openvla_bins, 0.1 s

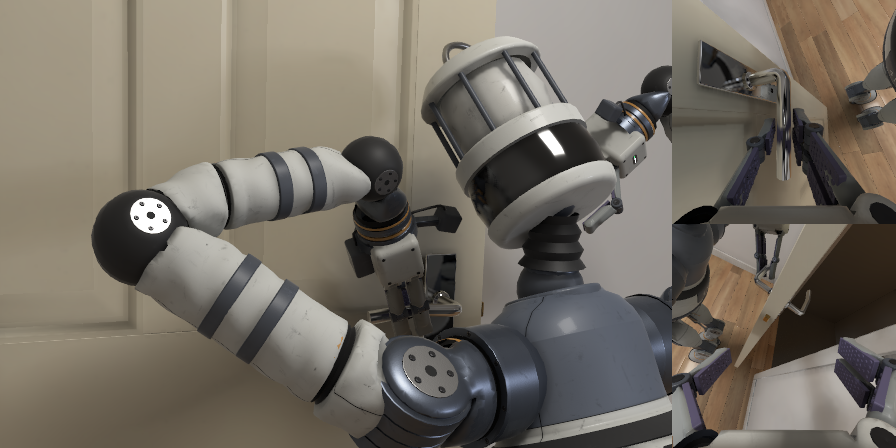R 288 -29 1512, -73 67 -14, -62 -55 56, 120. L 85 110 1335, 21 73 65, 28 59 -76, 22. Camera 1335, 3 -99 -16

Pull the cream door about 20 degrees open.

128 128 128 128 128 128 255 128 128 128 128 128 128 68
